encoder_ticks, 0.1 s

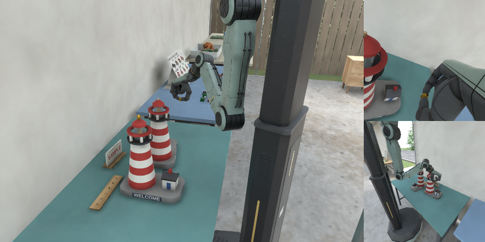R joints 39 -5 130 20 -90 -28, 448 -184 281, 3 -2 -100, 100 -9 3, 3, tips 22 39 128, 25 69 130, 8 53 78, -13 50 69. Torso joints 761. Base. Camera -344 964 810, 51 -75 -42, -82 -57 1
2486,1985,3522,2272,1027,1731,3,22,39,128,25,69,130,8,53,78,-13,50,69,761,0,0,2048

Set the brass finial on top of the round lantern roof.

2424,1998,3589,2271,951,1769,0,23,43,127,25,65,129,8,52,78,-13,50,70,761,0,0,2048
